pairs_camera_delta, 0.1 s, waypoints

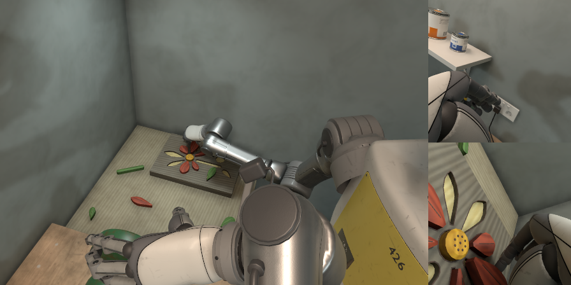R -85 6 1419, 1 33 94, -95 -28 11, 21, tips 14 24 134, 17 73 136, 7 49 68, -11 47 60. L -104 117 460, -48 -6 88, 84 -32 44, 104, tips 9 10 133, 25 -112 135, 6 -113 135, -11 -113 131. Camera 1039, 9 -72 -69

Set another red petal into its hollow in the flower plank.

R: position x=+0 y=+4 z=+2 rotation rx=-4.2 ry=-1.1 rz=+0.6 grip=-15 thumb thumb_x=-2 thumb_y=+13 thumb_z=-2 index index_x=+1 index_y=-12 index_z=-3 middle middle_x=+0 middle_y=-1 middle_z=+0 ring ring_x=+0 ring_y=-1 ring_z=+0 | L: position x=+0 y=+0 z=+0 rotation rx=+0.1 ry=+0.0 rz=+0.0
